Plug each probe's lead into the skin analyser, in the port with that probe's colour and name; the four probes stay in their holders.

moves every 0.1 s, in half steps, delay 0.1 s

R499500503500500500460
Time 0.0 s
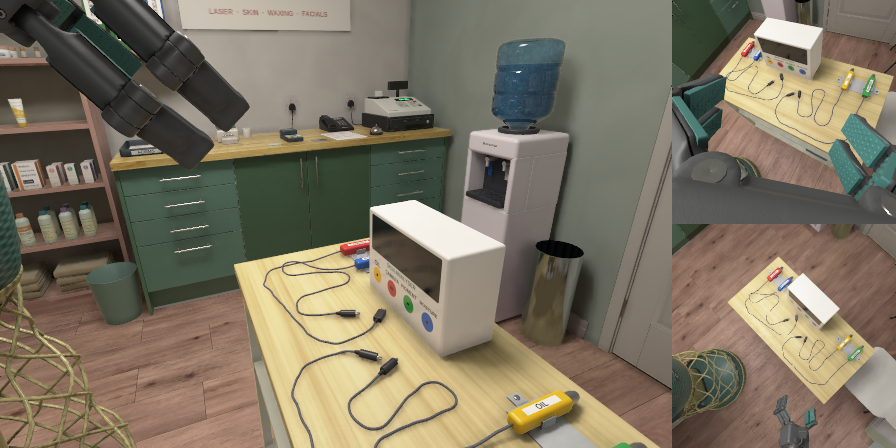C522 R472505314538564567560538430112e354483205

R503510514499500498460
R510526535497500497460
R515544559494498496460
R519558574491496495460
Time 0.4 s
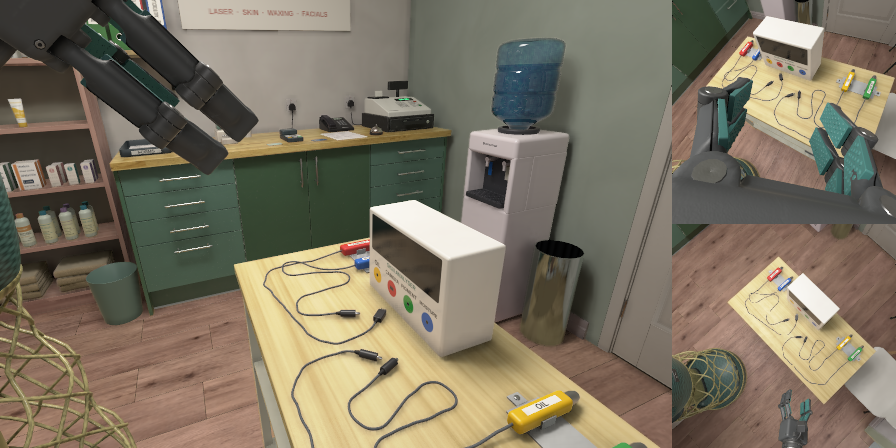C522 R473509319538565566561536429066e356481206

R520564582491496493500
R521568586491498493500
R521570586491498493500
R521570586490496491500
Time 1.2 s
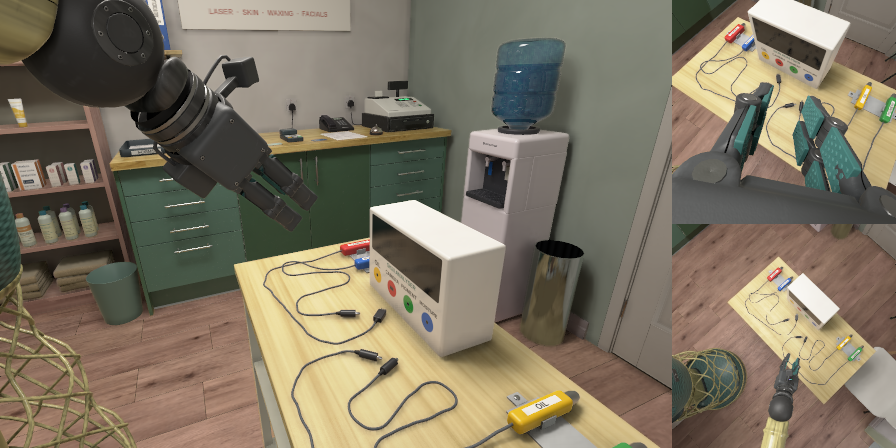C522 R482538354542569559567521429034e388454229

R525568578490496491500e589464598
R523566575491496493500e588512570
R524568572493498492500e587560541
R526572571493498492500e588582536
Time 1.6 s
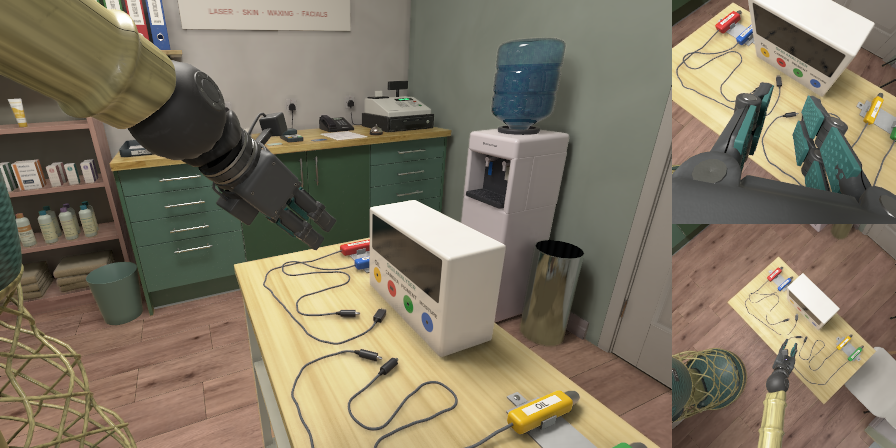C522 R487553371544571556570512430034e407449248

R529576572493498492500
R531578574490498491500
R531574567492498490500
R530568555495498493500
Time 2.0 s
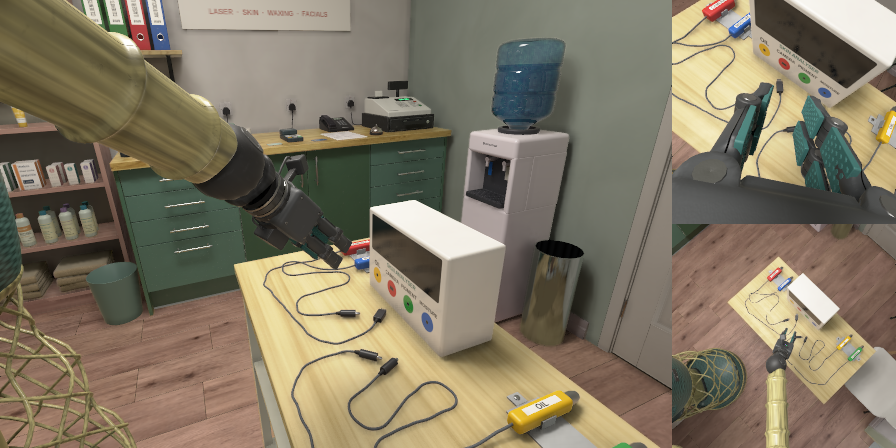C522 R493569386546572552572504431034e425465258

R527554535496498495500
R515526516
hold
hold
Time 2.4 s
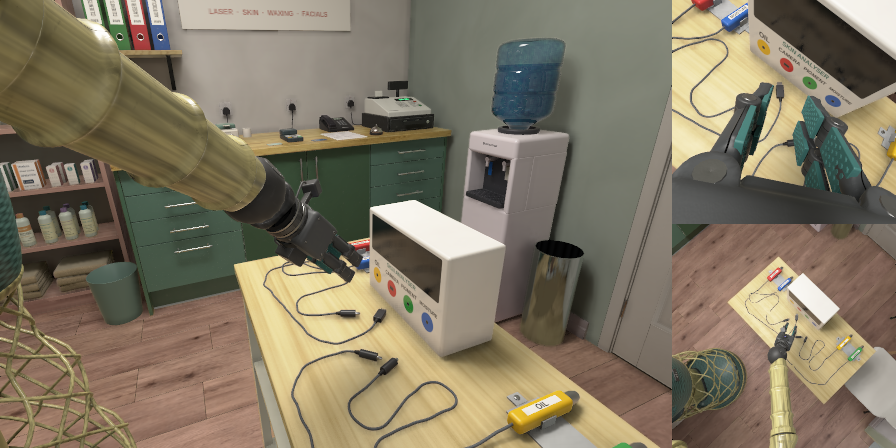C522 R498578392547572551573500432034e434475266

hold
R513522510507494495500
R526544522513488490500
R540566529518482486500e522608491
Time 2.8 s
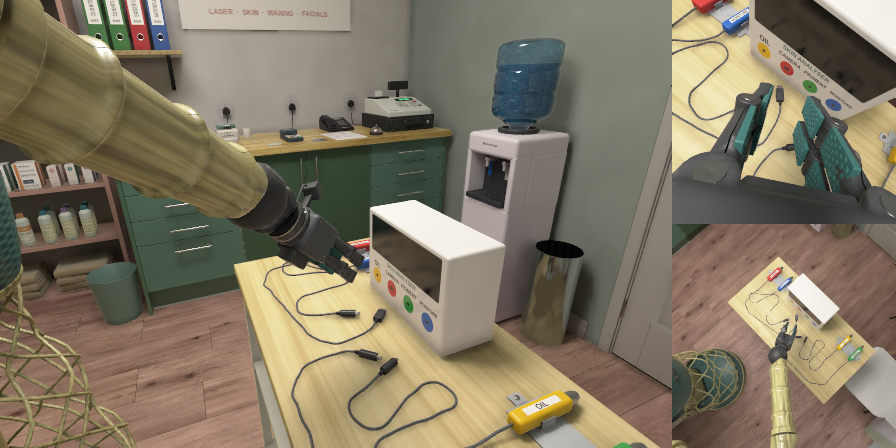C522 R499581394548569554575500434034e435478265

R544574534524478484500e519614494
R539572534523478482500e512628491
R534568532521480483500e504640488
R532558526518482486500
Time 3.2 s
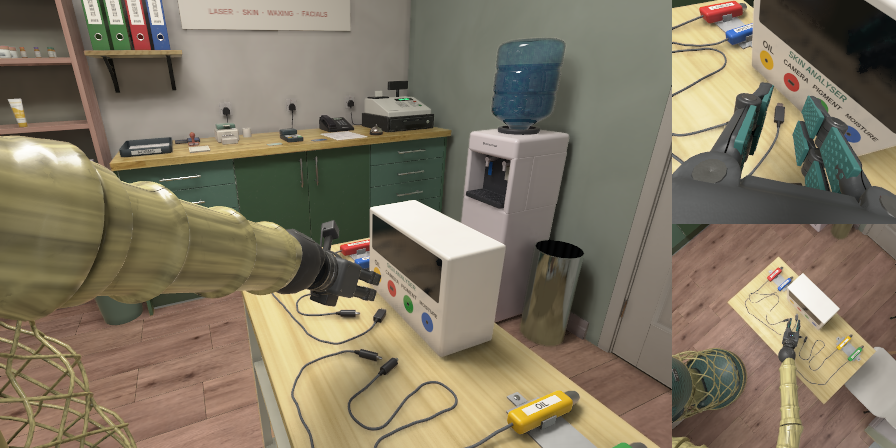C522 R508596401545555571584501446034e439502264

R528554521517484489500
R520538513512490491500
R509516505
hold
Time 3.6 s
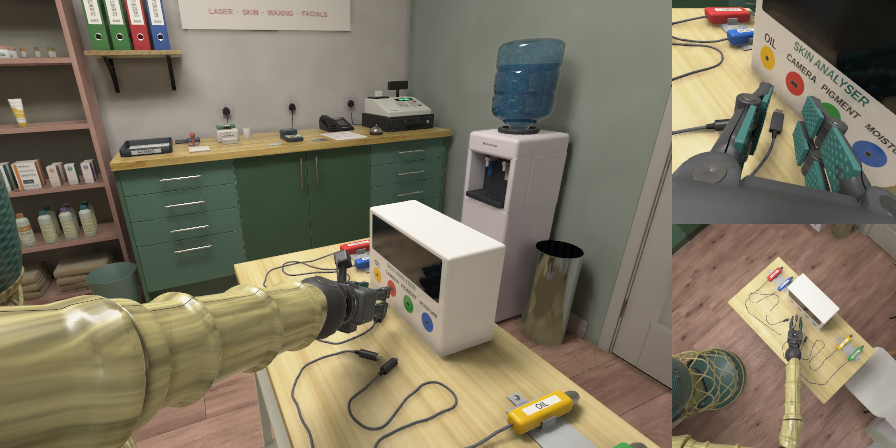C522 R513605405542544579589500454034e438526263

hold
R501504502
R507518512
R513532523
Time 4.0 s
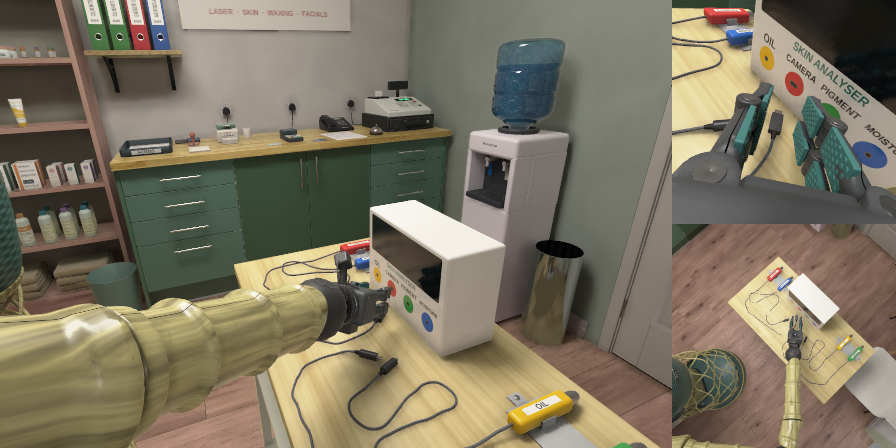C522 R514606405542544580589500454034e438527263

R513536523501500502500
R509536518
R506528509502500499500
R502522506
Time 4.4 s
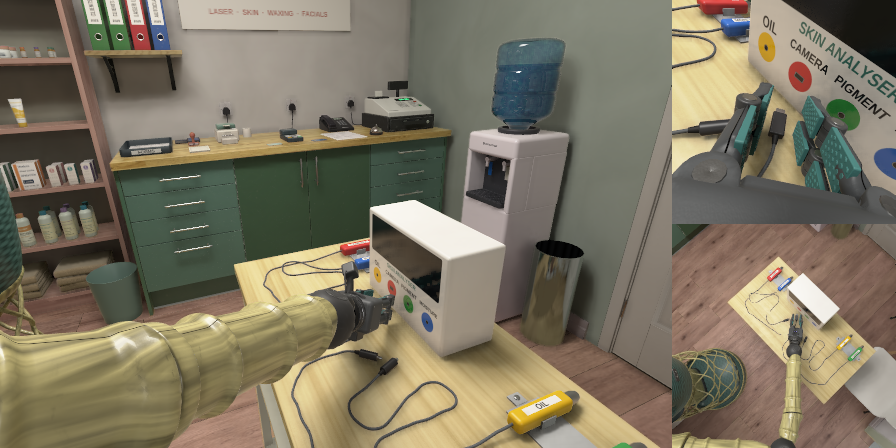C522 R516613409541544580589501454034e440534268

R501510502
R499504503
hold
hold
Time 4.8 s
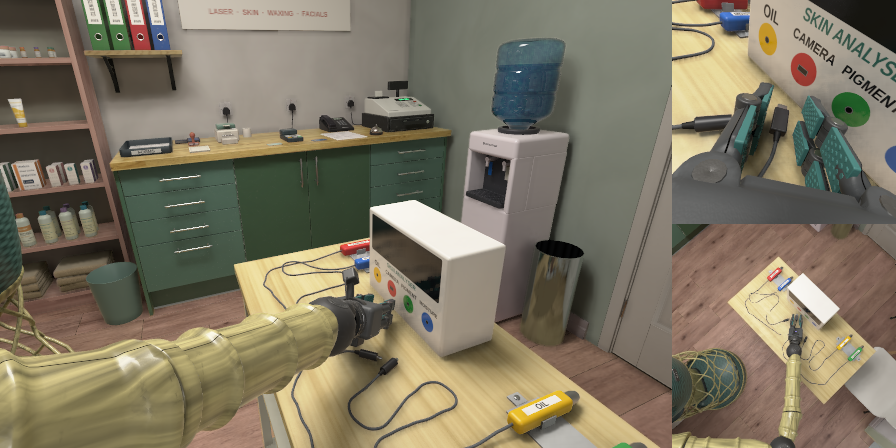C522 R516616410541543580589501454034e439538269

R498500501500500500466
hold
hold
R500498500
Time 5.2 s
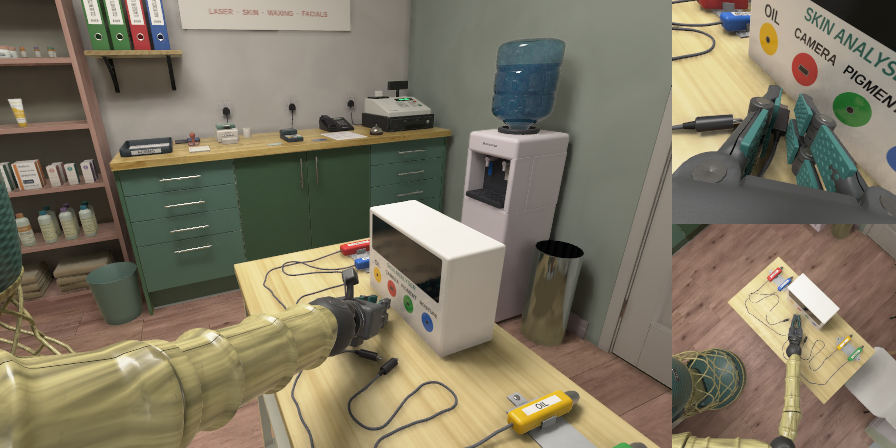C522 R516616410541543580589501454017e439538269

hold
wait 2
R496484501500506500500
R492468501500516500500
R490466502500526500500
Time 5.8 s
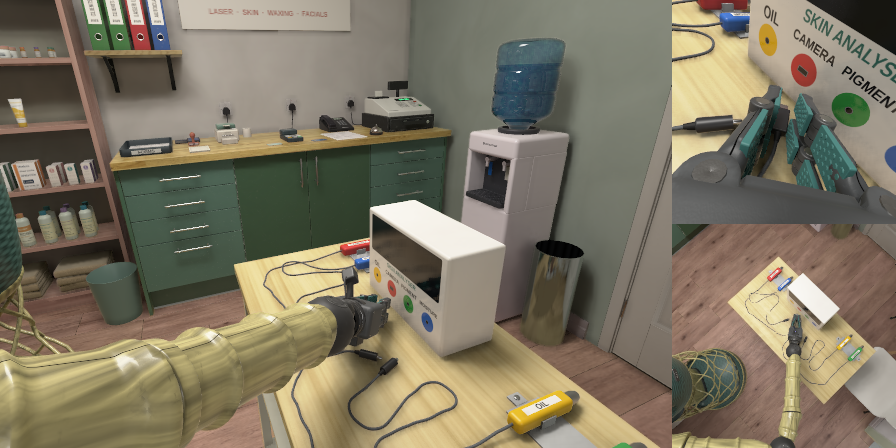C522 R516615410542543580588501453017e439538268

R491476504500534500500
R491482506500538500500
R490482508500538500500e496532512
R487482512499538498500
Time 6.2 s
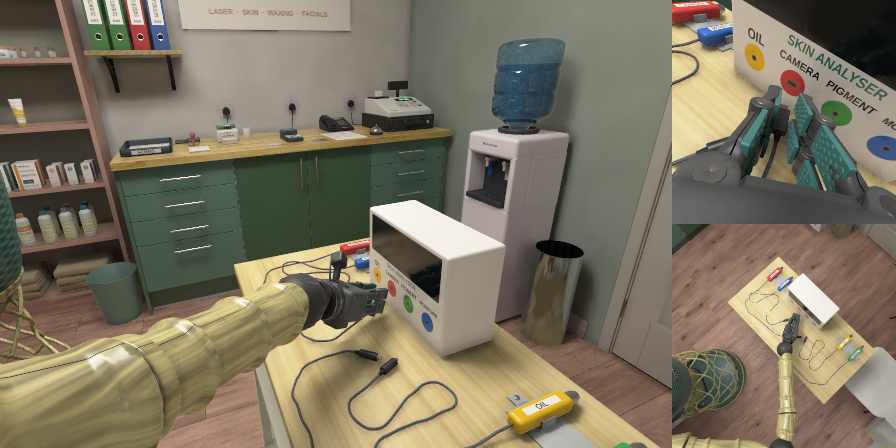C522 R514609410559544568575501434017e437541267

R487484516499538498500
R488490518500538500500
R491492521500538500500
R503494523499532498500
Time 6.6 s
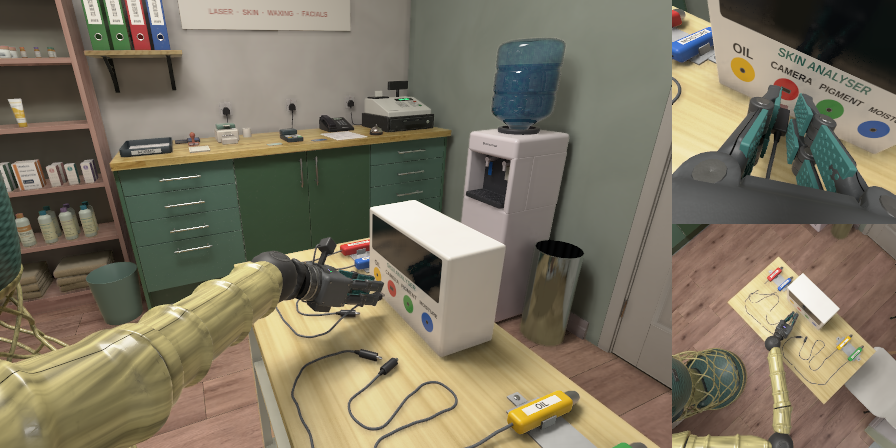C522 R512605413575544549554501416017e438548272

R512496525499522498500
R513498516500512500500
hold
R500498500
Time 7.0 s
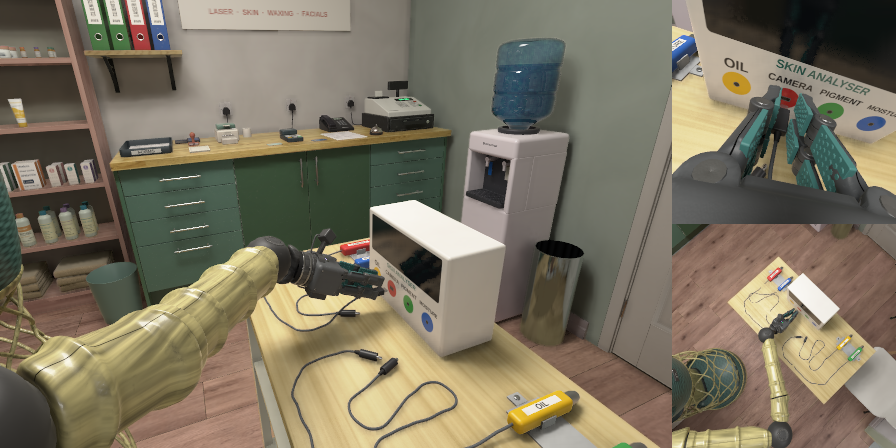C522 R513605417583544535539500408017e441552282

hold
hold
hold
R507500501
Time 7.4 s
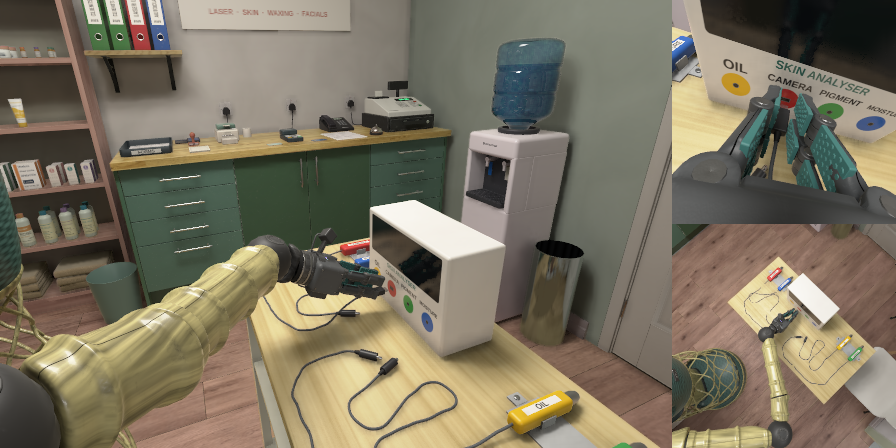C522 R513604417583544535538501408017e441552282

R513500506
R513500506
R510500504
R508498503
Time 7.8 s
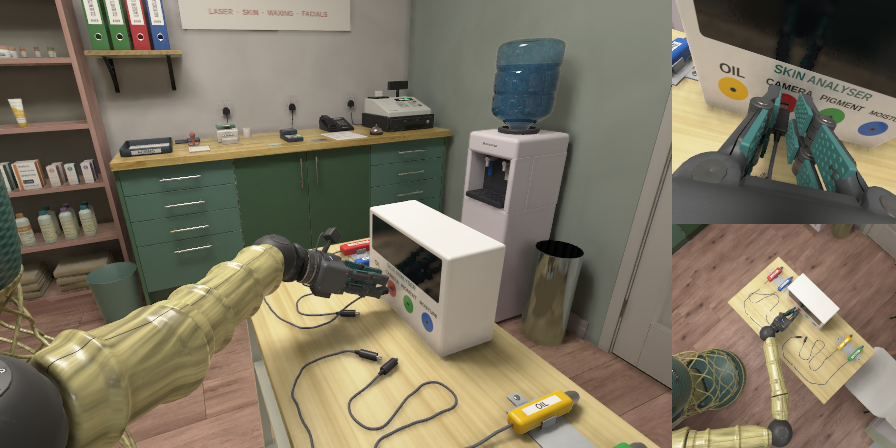C522 R516605418583544535539501408017e442552283

R509498505
R510498504
R513500506501500497500
R516500507
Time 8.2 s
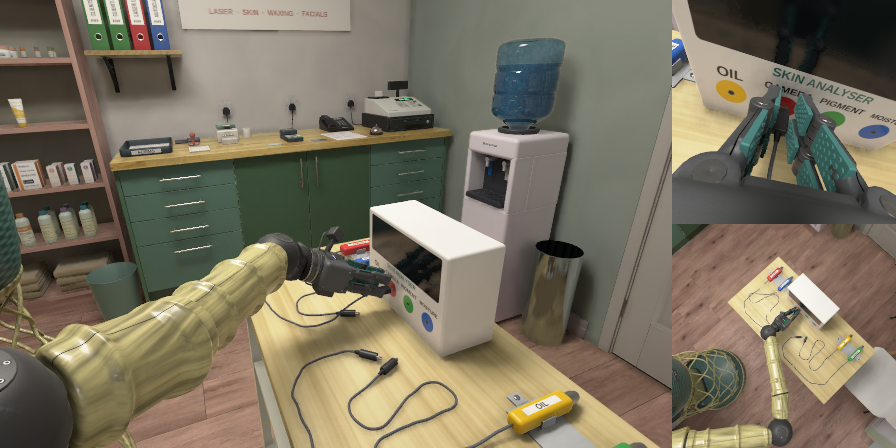C522 R517605418582545535539501408017e442551284

R516500507
R518500508
R518500508
hold
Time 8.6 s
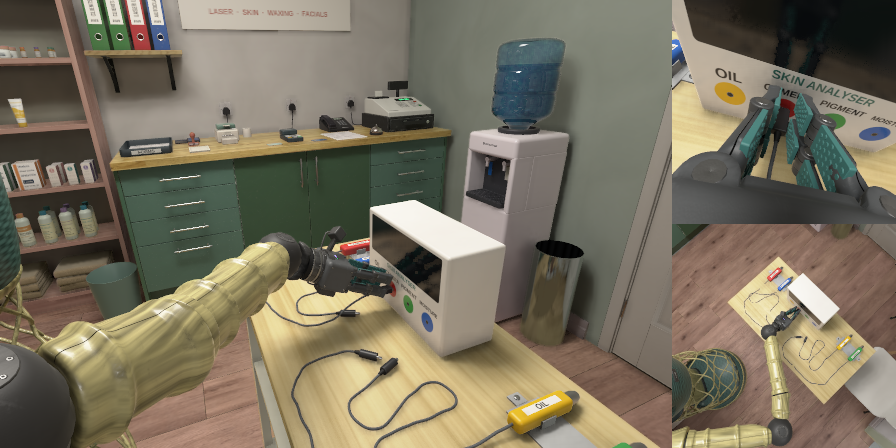C522 R518605419582545535538501408017e443551285

hold
R513500506
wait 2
R505500502
R500500500501500497500
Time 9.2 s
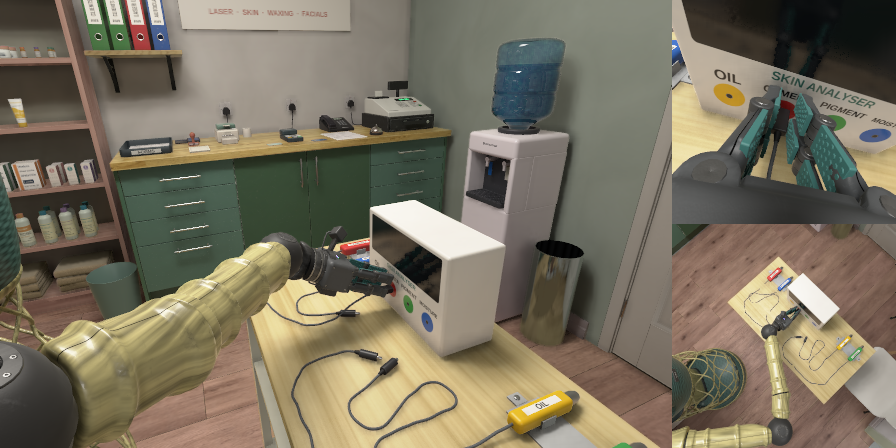C522 R518605419582545535538501408017e443551285

hold
R498498501500500500500
hold
hold
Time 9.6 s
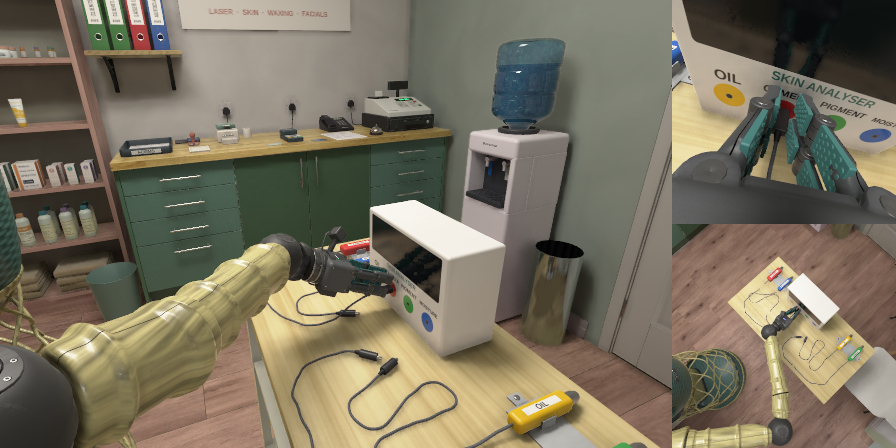C522 R518605419583544535539501408017e443551285

hold
hold
R498498501500500500517
hold
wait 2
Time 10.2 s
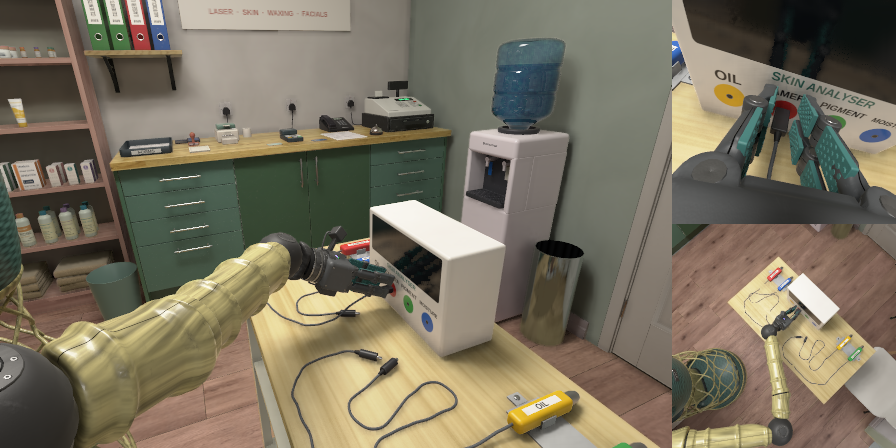C522 R518604419583544535538501408033e443551285

R500502500
hold
hold
hold
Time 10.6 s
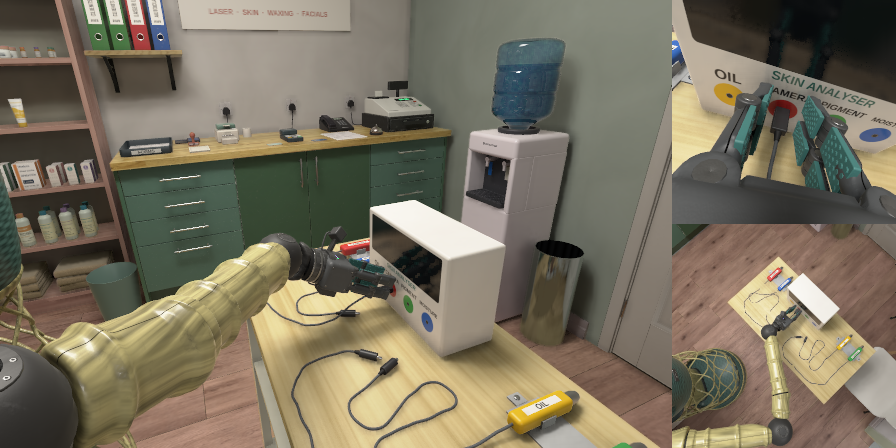C522 R518605419583544535538501408034e443551285

R486480491
R473462481500502500500
R466458468500516500500
R465468462500530500500
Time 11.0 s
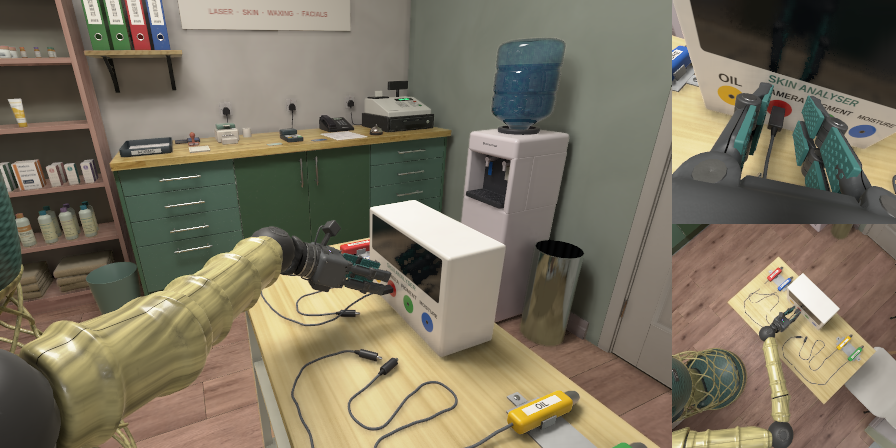C522 R514599416583544533537501407034e442549282

R468480459500536500500
R473490455500536500500e494524507
R477498449499538498500
R479504446499538498500
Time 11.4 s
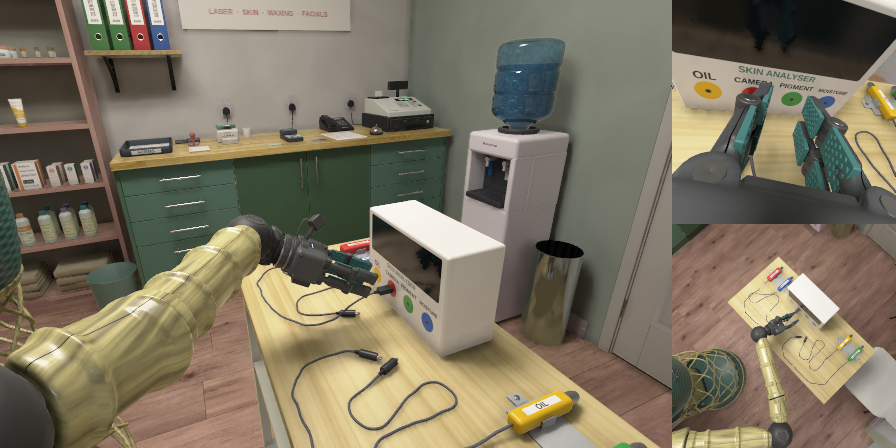C522 R508596406589545512512501401034e441551281

R482510449500538500500
R483516451500540500500
R483524453498540501500
R482532455498538501500
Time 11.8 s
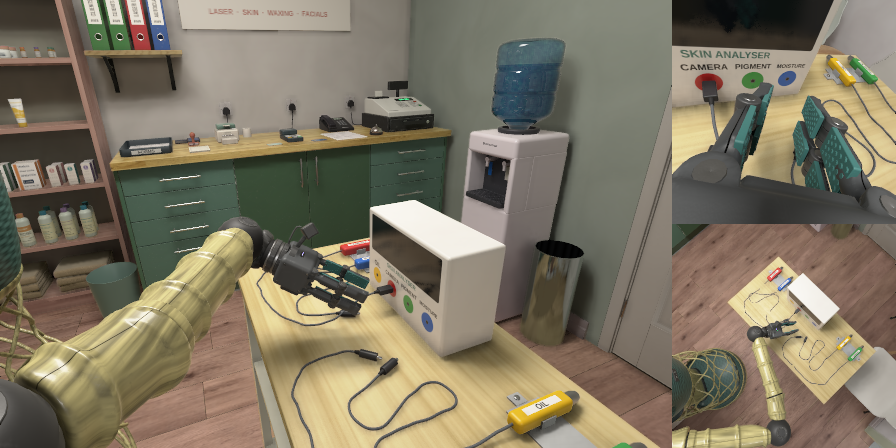C522 R504598395589544487485501401034e440557283

R484534461499534498500
R487534468499528498500
R492522480500518500500
hold
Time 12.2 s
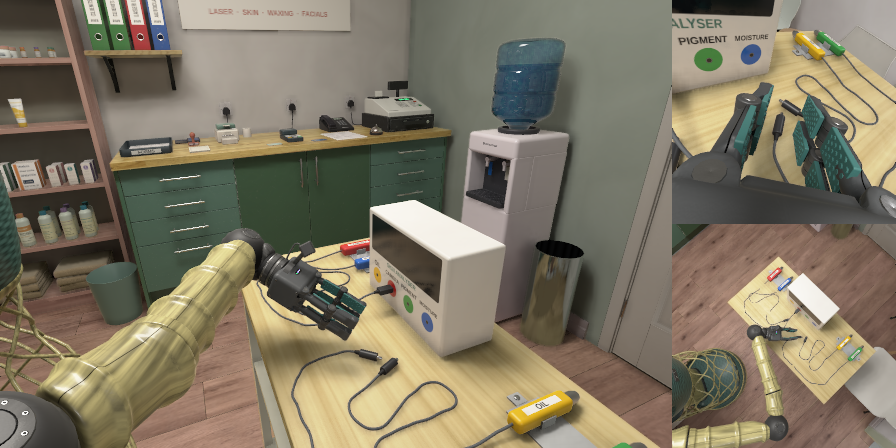C522 R501605387584544468464501407034e439563287

hold
hold
R513518495
R524536490
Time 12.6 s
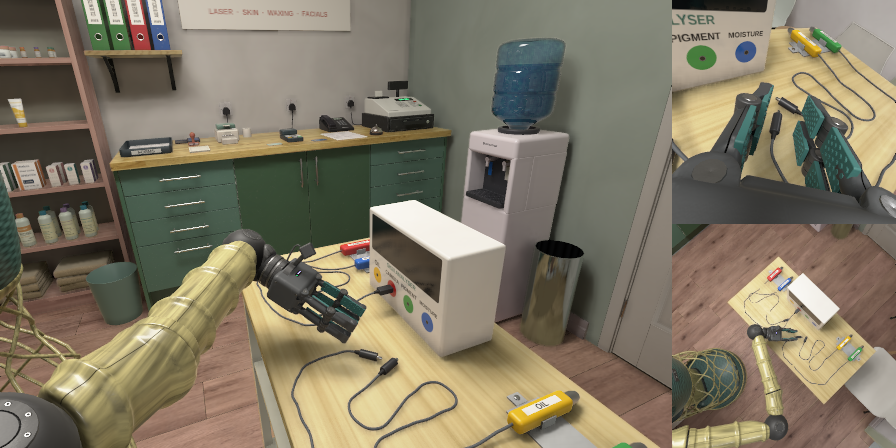C522 R501605387583544467462501407034e438564287

R524540490
R517536495
R510528498
R506522498
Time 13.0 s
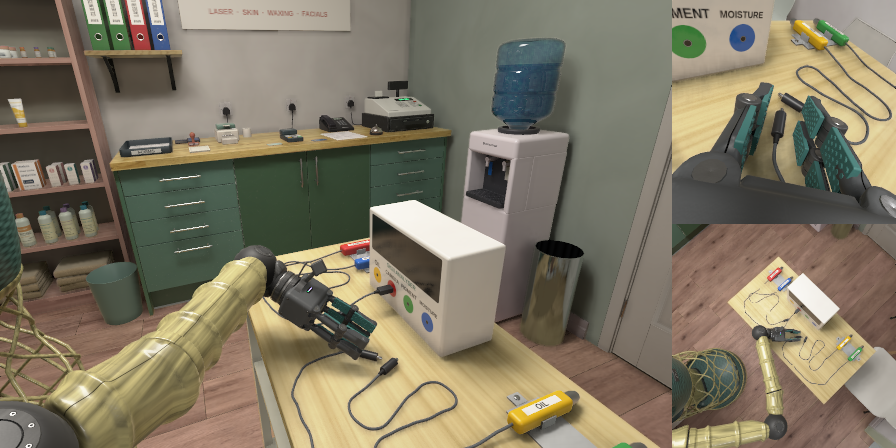C522 R506614385583544466462501408034e437566288

R502512499
R500504500
hold
hold
R500500500500500500465
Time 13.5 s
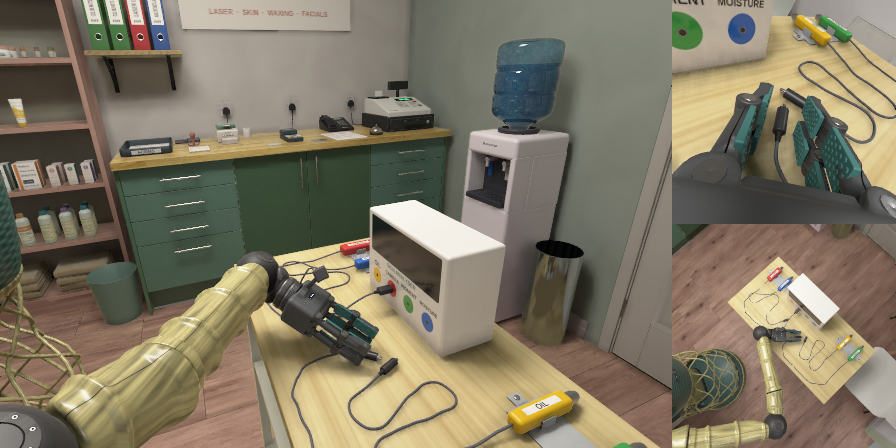C522 R506616385583544466462501407034e437567288

hold
hold
hold
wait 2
R501478504498494501500
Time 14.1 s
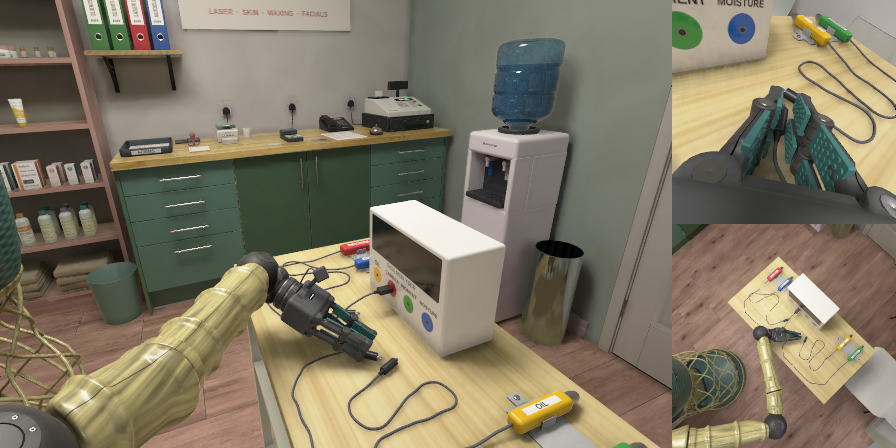C522 R506616385583544466462501407014e437567288

R503460507498486501500
R505458513500476500500
R507470519500468500500e498474462
R509480527500464500500
